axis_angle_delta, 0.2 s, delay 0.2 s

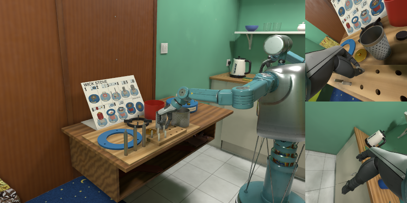R 424 -521 249, 0 0 -100, 88 -48 0, 96, tips 15 -12 123, 21 106 124, 4 106 125. L 399 682 61, 1 0 -100, -70 -71 -1, 0, tips 15 -35 125, 16 -57 125, 6 -44 71. Base. Camera -422 1443 538, 74 -61 -29, -63 -78 2

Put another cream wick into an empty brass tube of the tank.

right position: 0.0 0.0 0.0
left position: 0.1 -0.2 4.4; rotation: -0.03 0.05 1.00 0.5; gripper: 0.0; thumb: 0.0 -0.2 -0.1; index: 0.0 0.3 -0.1; middle: 0.0 0.0 0.0
base: 0.0 0.0 0.0
